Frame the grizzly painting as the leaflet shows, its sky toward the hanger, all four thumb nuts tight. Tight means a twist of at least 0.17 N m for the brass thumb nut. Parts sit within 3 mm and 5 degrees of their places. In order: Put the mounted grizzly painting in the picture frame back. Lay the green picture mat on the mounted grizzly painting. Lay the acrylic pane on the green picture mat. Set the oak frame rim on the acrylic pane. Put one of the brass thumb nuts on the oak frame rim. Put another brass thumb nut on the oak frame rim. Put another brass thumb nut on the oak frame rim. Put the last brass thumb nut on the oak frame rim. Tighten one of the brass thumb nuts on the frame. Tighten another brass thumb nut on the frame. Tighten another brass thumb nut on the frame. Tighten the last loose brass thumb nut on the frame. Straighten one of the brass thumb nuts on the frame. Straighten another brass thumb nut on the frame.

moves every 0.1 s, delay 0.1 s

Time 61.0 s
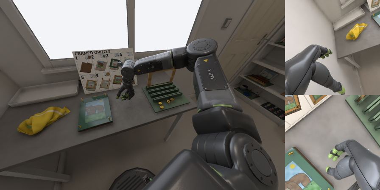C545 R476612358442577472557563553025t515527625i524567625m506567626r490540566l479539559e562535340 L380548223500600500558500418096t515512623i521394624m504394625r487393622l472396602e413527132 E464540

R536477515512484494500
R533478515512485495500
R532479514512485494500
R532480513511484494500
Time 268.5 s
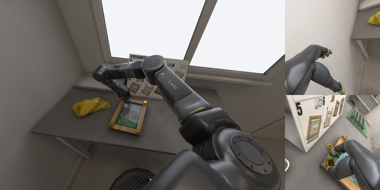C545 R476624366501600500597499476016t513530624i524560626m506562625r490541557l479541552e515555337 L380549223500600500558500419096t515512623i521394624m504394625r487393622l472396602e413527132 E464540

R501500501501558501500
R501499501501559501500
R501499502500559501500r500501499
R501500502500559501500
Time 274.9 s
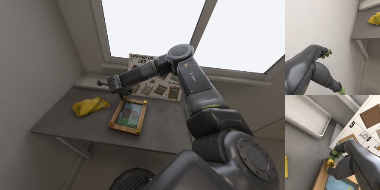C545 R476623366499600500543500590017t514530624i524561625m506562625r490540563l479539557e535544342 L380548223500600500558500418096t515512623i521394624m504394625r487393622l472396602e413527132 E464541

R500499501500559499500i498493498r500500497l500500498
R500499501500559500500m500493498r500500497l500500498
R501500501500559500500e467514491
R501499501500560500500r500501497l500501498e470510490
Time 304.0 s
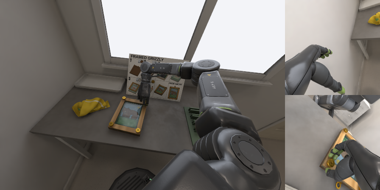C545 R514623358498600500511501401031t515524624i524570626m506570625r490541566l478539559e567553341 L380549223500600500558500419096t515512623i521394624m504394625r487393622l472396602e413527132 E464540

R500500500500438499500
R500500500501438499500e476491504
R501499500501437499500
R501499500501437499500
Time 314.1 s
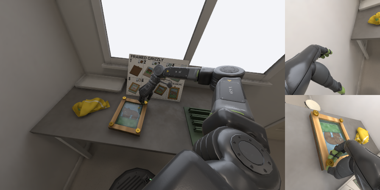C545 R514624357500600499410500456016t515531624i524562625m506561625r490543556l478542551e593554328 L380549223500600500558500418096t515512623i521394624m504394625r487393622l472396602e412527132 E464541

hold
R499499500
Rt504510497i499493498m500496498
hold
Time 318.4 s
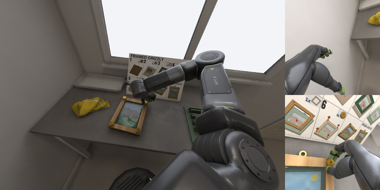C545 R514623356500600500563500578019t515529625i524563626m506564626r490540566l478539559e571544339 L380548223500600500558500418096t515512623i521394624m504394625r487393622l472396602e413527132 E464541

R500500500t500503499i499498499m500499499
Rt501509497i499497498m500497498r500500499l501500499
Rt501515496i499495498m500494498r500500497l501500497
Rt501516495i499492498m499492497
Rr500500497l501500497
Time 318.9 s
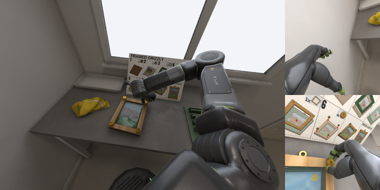C545 R514623356500600500563501578017t515531624i524562625m507564626r490540564l479539557e571544339 L380548223500600500558500418096t515512623i521394624m504394625r487393622l472396602e413527132 E464541

R500500501500512500500r500500497l501501498e490497502
R501500501500534500500l501501498 Le500498499
R501500500500551500500m500493497r500500497l500500498e471503507
R500500500500557500500
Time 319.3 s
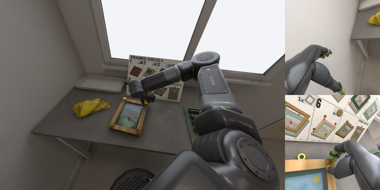C545 R514625357499600500583501556016t514531624i524561626m506563625r490540561l479540555e563547342 L380549223500600500558500419096t515512623i521394624m504394625r487393622l472396602e412527132 E464540

R500499500499557500500r500501497l500500498
R500499500499558500500
R500499500499557500500
R500499499500557500500m500492497r500501498l500501499e500507501
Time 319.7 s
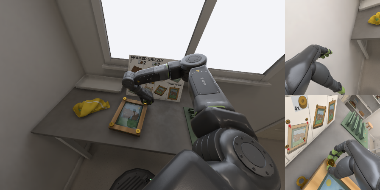C545 R514625357500600500598500479016t514531624i524562626m506564625r490541558l479540552e557551343 L380550223500600500558500419096t515512623i521394624m504394625r487393622l472396602e412527132 E464541

R500499499500558501500
R500499499500557501500
R500499499499557501500t502514496r499502499l500501499
R500499499499557500500
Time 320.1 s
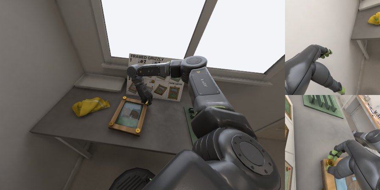C545 R514624357500600501552501415016t515531624i524562626m506564625r490541556l478541551e562553341 L380548223500600500558500418096t515512623i521394624m504394625r487393622l472396602e413527132 E464541

R500499499499558500500e532502492
R500499500500557501500
R499499500500557501500
R499499500500557500500
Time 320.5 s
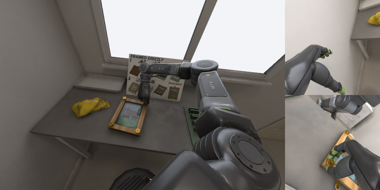C545 R514624357500600500474500403017t515531624i524562626m506563625r490543556l478542551e577554337 L380549223500600500558500418096t515512623i521394624m504394625r487393622l472396602e412527132 E464540

R499499500500557500500
R500499500500558500500
R499499500500546501500
R499499500500524501500
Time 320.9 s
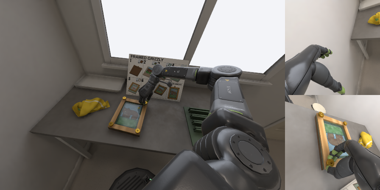C545 R514624357501600500413500451016t515531624i524561626m506563625r490543556l478542551e594554328 L380549223500600500558500418096t515512623i521394624m504394625r487393622l472396602e412527132 E464540

R499499500500508501500
hold
hold
Rt502511497i499495498m500495498
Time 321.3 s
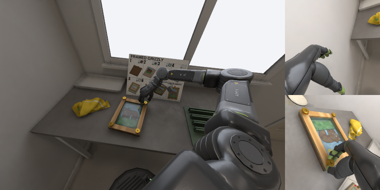C545 R514624357499600500407499462017t515530625i524561625m507563625r490543556l478542551e595554326 L380549223500600500558500418096t515512623i521394624m504394625r487393622l472396602e412527132 E464541

Rt501504499i500498499m500498499
Rt500499500i500501500m500501500
Rt500499500i500501500m500501500
Rt500499500i500502500m500502500
Rt500498500i500503500m500503500
Rt500495500i500507500m500506500r500499501l500499501
Rm500504500r500499502
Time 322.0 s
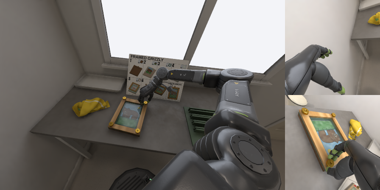C545 R514624357499600500407499462025t514526625i525566625m507568625r490543556l478541551e595554327 L380549223500600500558500418096t515512623i521394624m504394625r487393622l472396602e412527132 E464541

Rt501497500i499504500r500498506l501498505
Rr500499504l501499504
R500500501500496500500r501498504
R500500501500478500500r501498503l501499503e483497512
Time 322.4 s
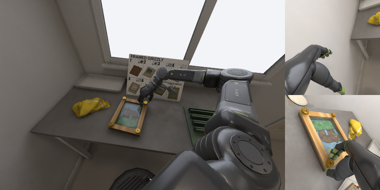C545 R514624357499600500408499461031t515523625i524570625m507570625r490540561l478540555e595554327 L380549223500600500558500418096t515512623i521394624m504394625r487393622l472396602e412527132 E464541

R499500501500458500500r500499503
R498499501501446500500l501499502
R498500500500443499500r500500502l500500502
R499500500500442499500r500501501
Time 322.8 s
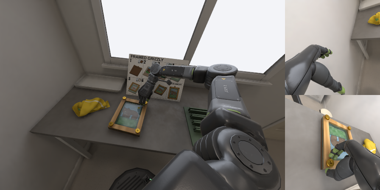C545 R514624357499600501451500413031t515523625i524570625m507570625r490539564l479538558e581554335 L380549223500600500558500418096t515512623i521394624m504394625r487393622l472396602e412527132 E464541

R500500500500442499500r500501501e454497517
R500500500500443500500r500501501
R500499500500443499500
R500499500501443499500
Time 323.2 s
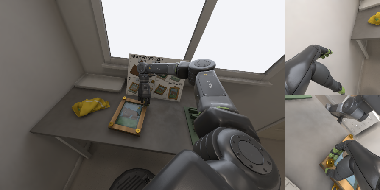C545 R514624357499600500528500404031t515523625i524570625m507570625r490540566l479539559e565553341 L380549223500600500558500418096t515512623i521394624m504394625r487393622l472396602e413527132 E464541

R500499500501443499500
R501499500500444499500e484491502
R501500500500444499500
R500499500501443500500
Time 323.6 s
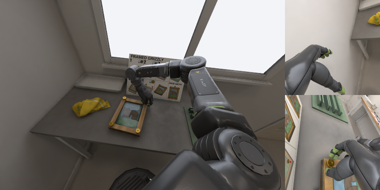C545 R514624357499600500588501453031t515523625i524570625m507570625r490540566l479539559e558551342 L380549223500600500558500419096t515512623i521394624m504394625r487393622l472396602e413527132 E464540

R500500500501443500500
R500499500501444500500e508488498
R500499500500446499500
R500499500500457499500
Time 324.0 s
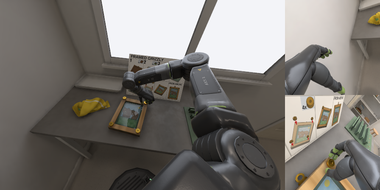C545 R514624357499600500596501529031t515523625i524570625m507570625r490540566l479539559e561546342 L380549223500600500558500418096t515512623i521394624m504394625r487393622l472396602e413527132 E464541

R501500500500471500500
R501500500500485500500
hold
hold
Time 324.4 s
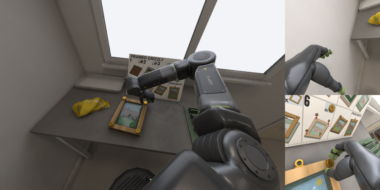C545 R514624357500600500584500555031t515523625i524570625m507570625r490540566l479539559e564546341 L380549223500600500558500418096t515512623i521394624m504394625r487393622l472396602e412527132 E464541

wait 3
R501500501
hold
hold
R501500500
hold
hold
R502500500
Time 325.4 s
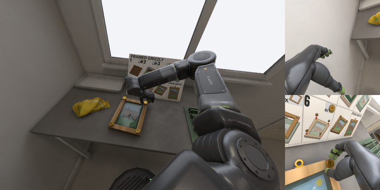C545 R514624357500600500584500554031t515523625i524570625m507570625r490540566l479539559e564546341 L380549223500600500558500418096t515512623i521394624m504394625r487393622l472396602e413527132 E464541

R503500500
R502500501
Rt500504500i500497500m500497500
Rt500506500i500495500m500495500
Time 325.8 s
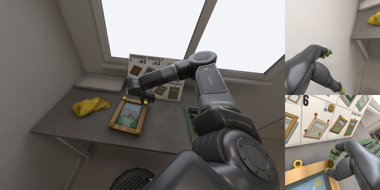C545 R515624357500600500584500554030t515524625i524569625m507569625r490540566l479539559e565546341 L380549223500600500558500418096t515512623i521394624m504394625r487393622l472396602e413527132 E464541

R500500501t500506500i500495500m500495500
Rt500501500i500495500m500495500
Rt500500499i500495500m500495500
Ri500495500m500495500
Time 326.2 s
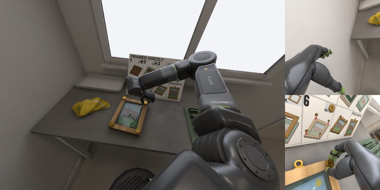C545 R515624357500600500584500554022t515525625i524562626m507562625r490540566l479539559e565546341 L380549223500600500558500418096t515512623i521394624m504394625r487393622l472396602e413527132 E464541

Ri500495500m500495500
Ri500494500m500495500
Rt500503500i500499500m500499500
Rt501514497i499495498m499496497r500500499l500501499
Rt503525493i498491496m499491495r500500497l500500498
Rt503530489i497487494m499487493l501500497
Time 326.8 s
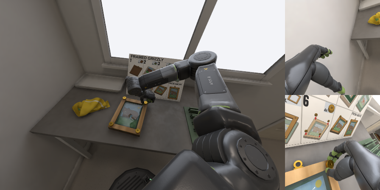C545 R515624357500600500584500554018t515526624i524558626m506559625r490540565l479539559e565546341 L380549223500600500558500418096t515512623i521394624m504394625r487393622l472396602e413527132 E464541

Rr500500497l501501497
Rt504529490i497485495m499486494r500500497l501501497
R501499501500506500500
R501499501500517500500i498485494r500500497l500500498
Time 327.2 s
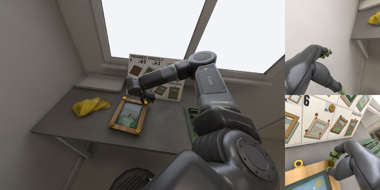C545 R515624357500600500584500554016t514527624i523558626m506558625r491540561l479540555e565546341 L380549223500600500558500418096t515512623i521394624m504394625r487393622l472396602e413527132 E464541

R500499500500526500500
R500500500500530500500r499500497l500500498
R500499500500530500500
R500499500499528501500t504526491i497489496m500487494r500501498l500501498e493501501
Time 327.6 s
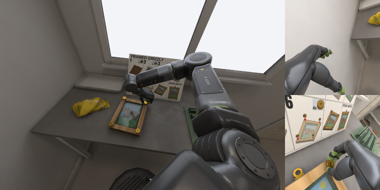C545 R515624357500600500598500521015t514527624i524556625m506559626r490540558l479540553e560548342 L380549223500600500558500418096t515512623i521394624m504394625r487393622l472396602e413527132 E464541

R500499500500522501500t505523493i498492497m500488494
R500499500500512500500t507525492i498491497m499486493
Rt508528491i498490496m498484492r499501499l500501499
Rt509529489i497489495m498483491
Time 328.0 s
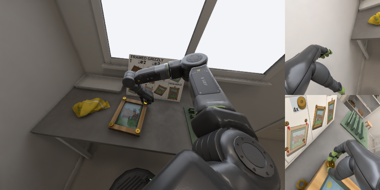C545 R515624357500600500600500496015t511528624i524555625m506560626r490541557l479541551e558549342 L380549223500600500558500419096t515512623i521394624m504394625r487393622l472396602e412527132 E464540

Rr500502499
R501499500500504501500t509528490
R501499500500523501500
R501499500500541500500
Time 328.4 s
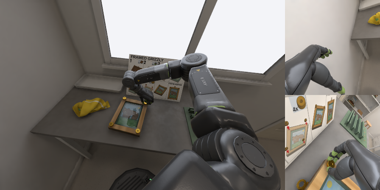C545 R515625357499600500600501492015t513528624i523557625m504559625r490543556l478542550e558549342 L380549223500600500558500418096t515512623i521394624m504394625r487393622l472396602e413527132 E464541

R500499500500534500500
R500499500500515500500
hold
hold
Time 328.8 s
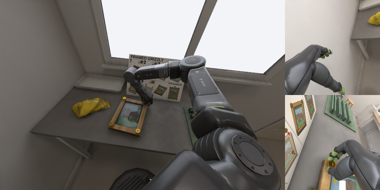C545 R515625357500600500590500456014t512529624i523556625m504559625r490543556l478542550e558551342 L380549223500600500558500418096t515512623i521394624m504394625r487393622l472396602e412527132 E464540

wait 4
R499498500
hold
Rt510528490i498487495m501483492r499500500
hold
R500499500500504500500
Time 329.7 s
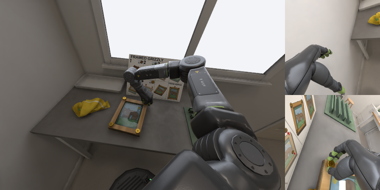C545 R515624357500600500590500457014t513529624i525556625m507560626r490543556l478542550e558551343 L380549223500600500558500418096t515512623i521394624m504394625r487393622l472396602e412527132 E464541

R500499500500520500500
R501499501500534500500
R501499501500528500500
R500499500t513528490m497481491
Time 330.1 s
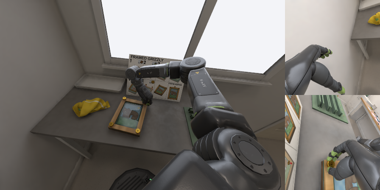C545 R515624357500600500571500430014t509529624i525554625m508561626r490543556l478542550e559553342 L380549223500600500558500418096t515512623i521394624m504394625r487393622l472396602e412527132 E464541

hold
Rt516528489m499481490
hold
Rt508514497i498494498m502490496
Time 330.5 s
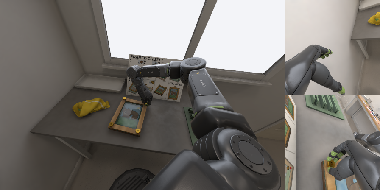C545 R515624357500600500570500429013t510529624i525555625m505560626r490543556l478542550e559553342 L380549223500600500558500418096t515512623i521394624m504394625r487393622l472396602e412527132 E464541

Rt499500500i500499500m497499500
Rt499499500i499500500m497500500
Rt500499500i499501500m498501500
Rt501498499i499502499m499502499
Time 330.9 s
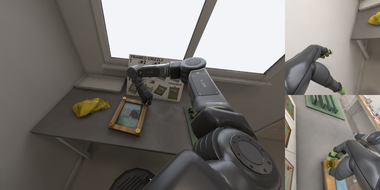C545 R515624357500600500570500429017t508527624i525557626m503561626r490543556l478542550e559553342 L380549223500600500558500418096t515512623i521394624m504394625r487393622l472396602e412527132 E464541

Ri500502499m499502499
Rt503493500i501513499m501509499r500499504l500499503
Rt504495501i501514500m502508500
Rt504498501i498511500m503505500r501497504l501498506
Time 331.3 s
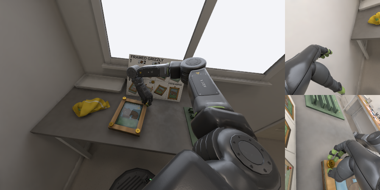C545 R515624357500600500570500429032t511522624i526568625m503569625r490542559l478541553e559553342 L380549223500600500558500418096t515512623i521394624m504394625r487393622l472396602e412527132 E464541

Rt503502501i498503501m503501500r500499505l501499503
Ri499499501r500499505
Ri500498500r500500504l500500502
hold
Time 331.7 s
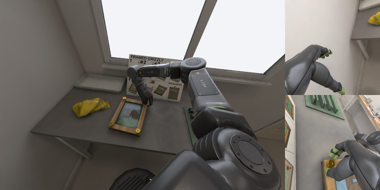C545 R515624357500600500570500429032t514524625i524571626m506570625r490540564l479540556e559553342 L380549223500600500558500418096t515512623i521394624m504394625r487393622l472396602e412527132 E464541

Rt501500500r500500502
Rr500500501l500500502
R500498500
R500490498
R500482495500498501500e502488500
R497481483500492501500e502481499
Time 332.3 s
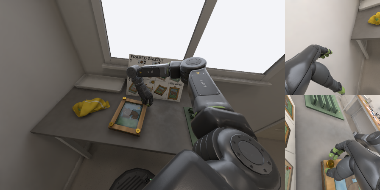C545 R514622357500600500570500429031t515524625i524570625m506570625r490540566l478540559e560551342 L380549223500600500558500418096t515512623i521394624m504394625r487393622l472396602e412527132 E464540

R495485471500486500500e499482499
R493488465500482500500e498487499
R493489467499481500500e494492500
R491490469499481500500e493491500
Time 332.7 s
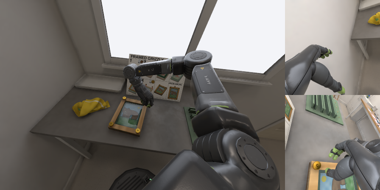C545 R512616346499600501583501444031t515524625i524570625m506570625r490540566l478540559e560545342 L380549223500600500558500419096t515512623i521394624m504394625r487393622l472396602e413527132 E464540

R491490471500480500500e487487500
R490493472500480500500e484485500
R490498472499480499500e479487500
R490501472499481500500e479492500
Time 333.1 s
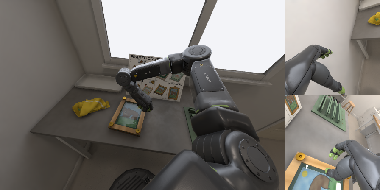C545 R508612333499600500595501469031t515524625i524570625m506570625r490540566l478540559e553539342 L380548223500600500558500418096t515512623i521394624m504394625r487393622l472396602e413527132 E464541

R492504471500481500500e481499501
R494507469500481500500e479502501
R494506468500480500500
R494506467499481500500
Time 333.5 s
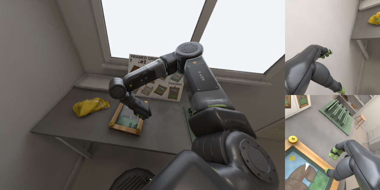C545 R505615321499600500600501496031t515524625i524570625m506570625r490540566l478540559e544539342 L380549223500600500558500418096t515512623i521394624m504394625r487393622l472396602e413527132 E464541

R494506467499484500500
R496505472499489500500
R497504479500493500500
R499502489
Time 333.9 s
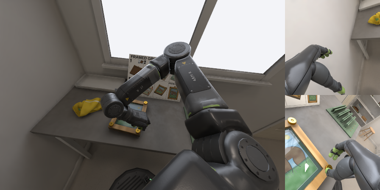C545 R503617309500600500599500516031t515524625i524570625m506570625r490540566l478540559e534540342 L380549223500600500558500418096t515512623i521394624m504394625r487393622l472396602e413527132 E464541

hold
hold
hold
hold
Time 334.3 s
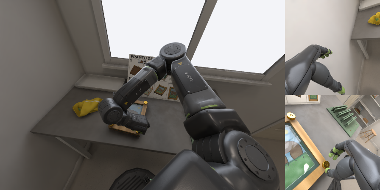C545 R502617307500600500598500518031t515524625i524570625m506570625r490540566l478540559e533540342 L380549223500600500558500418096t515512623i521394624m504394625r487393622l472396602e413527132 E464541

hold
R501500501
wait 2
R501505502
R502511503
R502513503
